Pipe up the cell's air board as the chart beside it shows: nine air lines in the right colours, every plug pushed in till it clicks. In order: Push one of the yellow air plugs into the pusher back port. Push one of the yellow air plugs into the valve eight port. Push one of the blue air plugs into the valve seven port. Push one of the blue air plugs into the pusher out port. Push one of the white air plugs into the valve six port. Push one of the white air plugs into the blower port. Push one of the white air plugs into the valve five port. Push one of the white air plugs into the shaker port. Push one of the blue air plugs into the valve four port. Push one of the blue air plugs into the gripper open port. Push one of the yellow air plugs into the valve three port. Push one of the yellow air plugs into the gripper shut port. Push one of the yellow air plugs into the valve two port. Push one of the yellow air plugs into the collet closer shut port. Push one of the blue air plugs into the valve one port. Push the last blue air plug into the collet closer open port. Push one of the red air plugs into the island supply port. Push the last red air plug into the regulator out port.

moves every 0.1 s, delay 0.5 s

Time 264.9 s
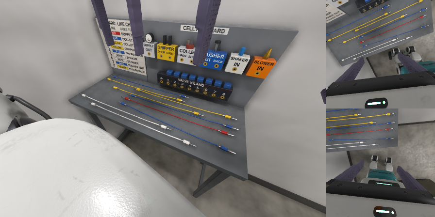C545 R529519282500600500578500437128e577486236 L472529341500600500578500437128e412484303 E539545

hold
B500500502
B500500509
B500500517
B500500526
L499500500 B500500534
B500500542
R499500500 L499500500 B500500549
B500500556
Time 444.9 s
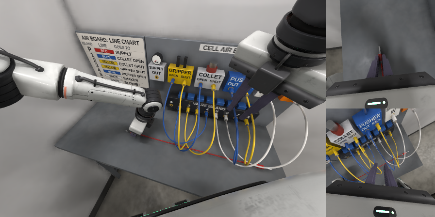C547 R551558299514596523560510421025e616504282 L466621320461591511527500596014e432523287 E487547

R463500510e466481517 L469458509500501501500
R461500512e463484518 L467458510500502502500
R460500512e462487517 L466458510501503502500
R460500511e462489514 L466458510502503502500
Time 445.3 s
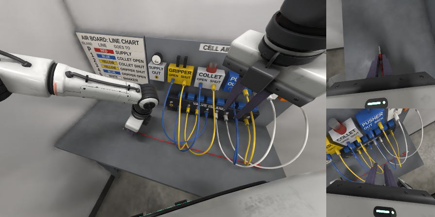C547 R547558300514596523560510421025e614503284 L462617321461591511527500596014e429521286 E487547

R460501511e462491512 L465459510502503502500
R460501511 L465459510502504502500
R460502511501501501500 L465459511502504503500
R460503511501502501500 L464459511502504503500e484485479
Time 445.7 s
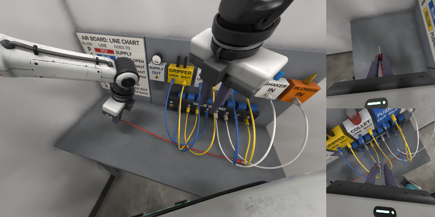C547 R531558305515596523560510421025e599495291 L448598325460591513529499596014e418511279 E487547

R461506511500503500500 L464459511502504503500e485486479
R463508509500504500500 L465461510503504502500e485490480
R471509506501505500500 L471469509502504502500
R480509504501505500500 L478476507502503502500
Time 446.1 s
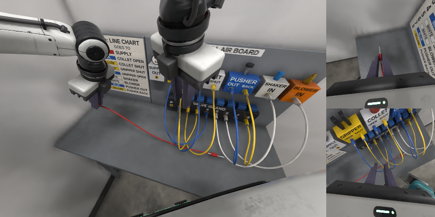C547 R513559310515596523560510421025e581490297 L433580330459589518535497594014e407503270 E487547

R485509504500505500500 L482479506502502501500
R485510503500505499500 L481479506501502501500
R484515502500508498500 L475479507501502500500
R485521501500512498500 L473481508501503500500
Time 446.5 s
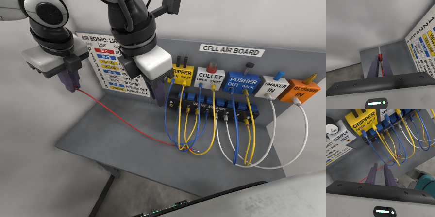C547 R497562314517596522555509417025e562491300 L417563334457587524541495591014e400497261 E487547

R490524499500514498500 L479495506500502499500
R496525497500514498500 L488510504499501498500e495504498
R500526496500513498500 L493515503499501498500
R502527495499513497500 L496512501499500498500
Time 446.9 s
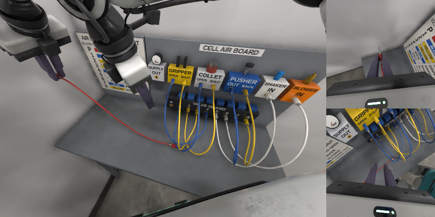C547 R489566316520596520548508413025e552493301 L408553337457586527545494589014e396496256 E487547

R503527495499514497500 L498507500
R504528495499514496500e488512502 L499502501500500499500
R506530495499513495500
R508531495499512495500 L501500499
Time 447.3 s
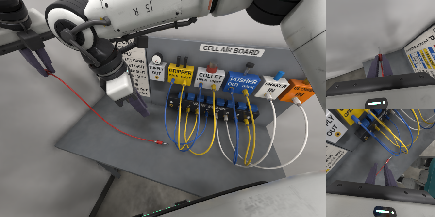C547 R486577315528595515529506404025e542498302 L400553340460587528547494588014e393497254 E487547

R510533495499512494500 L502500499501500501500
R512533495498512492500 L504499499501500502500
R513532495498510492500 L506500498501500503500
R512530496498508493500 L508500498502500504500
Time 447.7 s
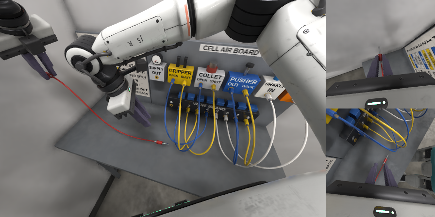C547 R487590313536593506508504400025e536504304 L399555340462588527547493588014e392499254 E487547

R509523497499506495500 L507499498502500503500
R506514498499504496500 L504499499501500502500
R503506499
L501500500
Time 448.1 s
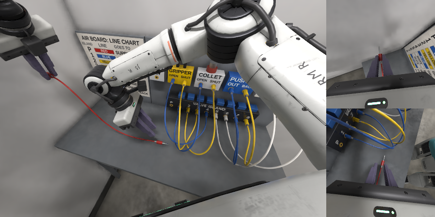C547 R492604310546589496490501400025e530513306 L400555340460587528547493588014e392499254 E487547

R500500500
L500500500
R499500500500501500500
R497502499500503500500
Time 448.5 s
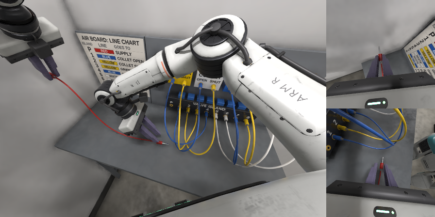C547 R496613309552585490482500402025e527522307 L403555339456585530548493588014e393497254 E487547

R495505497500505500500
R499509497
R503513497
R505516498
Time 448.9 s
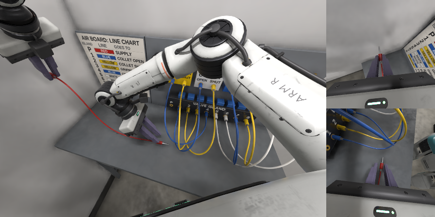C547 R496613309552585490482500402025e527522307 L403555339456585530548493588014e393497254 E487547

R504516499e506515505
R503510500
R501504500
hold
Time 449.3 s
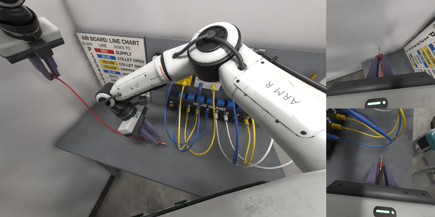C547 R495616308552585488477500403025e526524307 L403555339456585530548493588014e393497254 E487547

hold
R500502501500500501476
hold
hold
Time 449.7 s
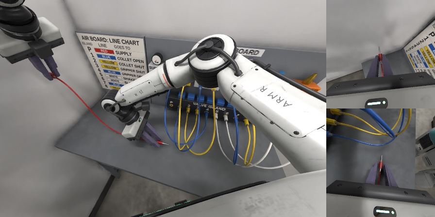C547 R496621308552585488477500403025e528529308 L403555339456585530547493588014e393498254 E487547

R500502500500500500500
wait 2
R499495500 L497502499499500499500
R497487501 L494505499499500498500
R492475502501498502500 L492510500498500496500
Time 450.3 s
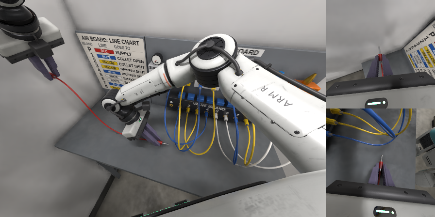C547 R496621308551585488477500403014e528529308 L403555339456585530548493588014e393497254 E487547

R488464503502495504500 L492514501497501495500
R485457505502491507500 L495518504498501495500
R484455506502488509500 L499520507500502497500
R486457506502486509500 L501520509500502498500
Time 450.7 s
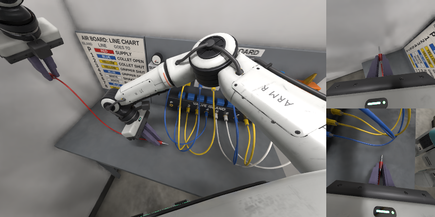C547 R496619308551585488477500403014e528528308 L402555339457585530547493588014e393498254 E487547

R488460506502485508500 L502518510500502499500e502505507
R491463507502484507500 L503515510501502499500
R494465507501483506500 L504513510502502500500
R496467507501483504500 L505511509502501501500
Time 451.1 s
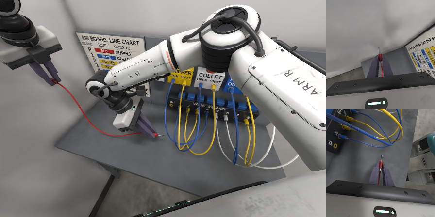C547 R490603310544589496487501401014e530519307 L399562340463589528548493587014e390502254 E487547

R497469507501483503500 L505510509502501502500
R498472507501482503500 L507510509504502502500
R499473508501482502500 L510510508505504502500
R500475509501483501500 L515511507506506500500
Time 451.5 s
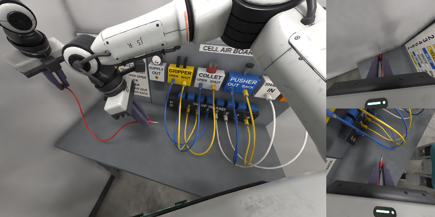C547 R486586313533594508511505401014e536507305 L400570344466589529550491586014e390505257 E487547

R500477510501483500500e511490496 L521513506507508498500
R501481511501484499500e509492496 L527513504508510495500e492505493
R501484511501485499500e508495498 L532512502508512493500e489506491
R502487511501487498500 L534512501508514492500e487510490
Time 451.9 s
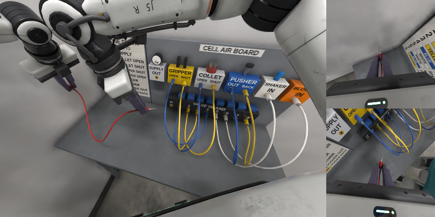C547 R484572316524596517537507408014e542500304 L403575348464587534553489584014e391507260 E487547

R502491511501489498500 L533512500507514491500e486513490
R502494510501491497500 L533511499506514490500e486515490
R502496510502492497500 L533510498506515489500e488515491
R502497509502493497500 L533511497506515489500e489514491
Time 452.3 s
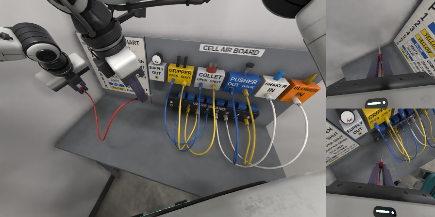C547 R485562320519595524560508420014e547496302 L413580351473583548563477574014e389509259 E487547

R503498509502494497500 L532510497505514489500
R503499509502494497500 L532510497504514489500
R503499509502494497500 L533509497504515489500
R502499509502494497500 L533509497504515489500
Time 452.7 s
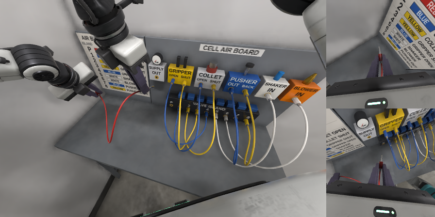C547 R486559325518594528572507431014e549495302 L428585350496580560573461556014e384514255 E487547

R502500508502494497500 L532510497503514489500e499511502
R502500508502495498500 L532510497502514489500e501512505
R503499509502495498500 L532509496502514489500
R503499509502494497500 L532509497502514489500
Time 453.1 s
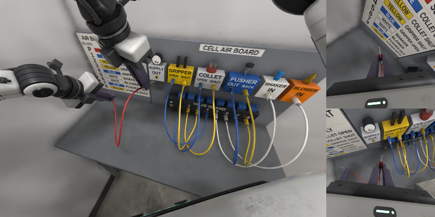C547 R487558329519592533579506439014e549495302 L443590349523574564575445536014e379521252 E487547

R502500508503494497500 L532509497501515489500
R502500508503494498500 L532509496500515488500
R502499509502494498500 L532509496500514488500
R503499509502495497500 L532509496500514489500
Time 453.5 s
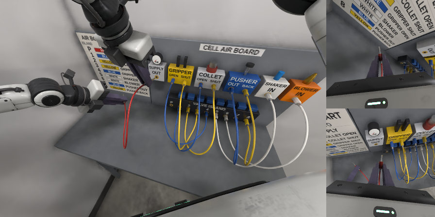C547 R488557333520591538584504446014e549495302 L457594348548565559571432518014e379526253 E487547

R503500509503495497500 L533509496499515489500
R502501508503494498500 L534510496499515489500
R502502508502493498500 L536511495499513489500
R503507508502493499500 L539512493498511490500e529526515
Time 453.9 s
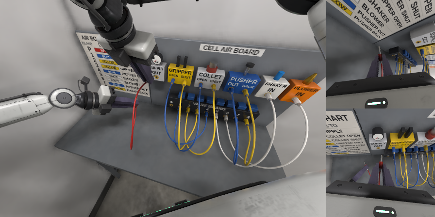C547 R489557337519588543589503455014e551495303 L471598346570554546560420503014e380542256 E487547

R503512508501493499500 L540513492498509492500e529520515
R502518507500494500500 L537511492499505495500e523516510
R501521505500497500500 L532509492499502497500e516511506
R500518502 L522505493
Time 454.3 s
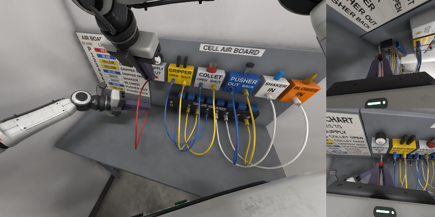C547 R490557340519586548593501463014e552495303 L486602344587541527545411493014e389561261 E487547

R500512501 L513502495
R500506500 L506500498
hold
R500500500500499500500
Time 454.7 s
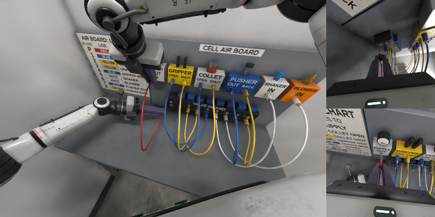C547 R491564344515585551596500472014e555497305 L503607341593532516534406490014e401571267 E487547

hold
hold
hold
hold
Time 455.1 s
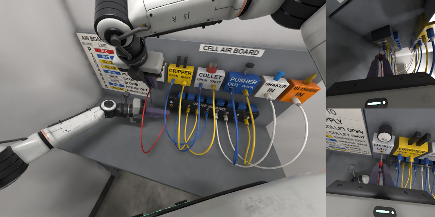C547 R491569344515585551596500472014e555500306 L508608339594531516533406491014e403573268 E487547

R499499504 L502498503500501500500
R499499508501501500500 L504496506
R500500509 L504497507
R501500507 L502499507
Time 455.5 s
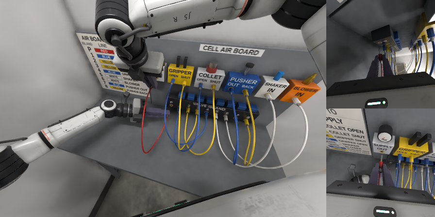C547 R491569344515585551596500473014e555500306 L508608339594531516533406491014e403573268 E487547

R502499508 L503500508
R503500509 L503500508
R502500507 L502500506
hold
